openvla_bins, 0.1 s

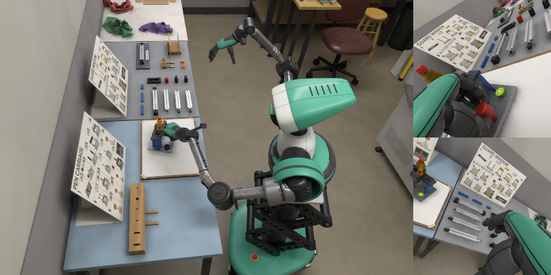R 81 -389 1675, -6 68 73, -99 -12 4, 96, tips 15 -12 123, 21 106 124, 4 106 125, -13 107 122, -28 104 102. L -175 -6 1682, -26 46 85, 59 77 -24, 18, tips 13 -31 124, 24 -65 125, 6 -64 126, -10 -42 56, -22 -42 51. Base. Camera 1286, 6 -68 -73

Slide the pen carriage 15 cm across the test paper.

128 128 128 128 128 128 255 128 128 128 128 128 128 128 128 128 128 128 128 128 128 128 133 131 125 128 128 128 9 128 128 128 128 128 128 128 128 128 128 128 128 128 128 128 128 128 128
